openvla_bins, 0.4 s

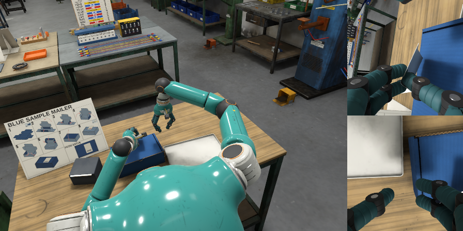R -51 59 1184, -2 81 58, -95 18 -27, 26, tips 0 -22 145, 12 21 146, -12 21 147. L -184 97 1143, 6 -12 99, 36 93 9, 0, tips 0 5 144, 12 -5 145, -12 -5 146. Base. Camera 1739, -7 -80 -59

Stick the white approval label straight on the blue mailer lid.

112 125 136 129 128 118 54 128 128 128 128 128 128 128 128 128 140 152 126 128 128 128 0 128 129 129 128 126 129 128 126 129 128 128 128
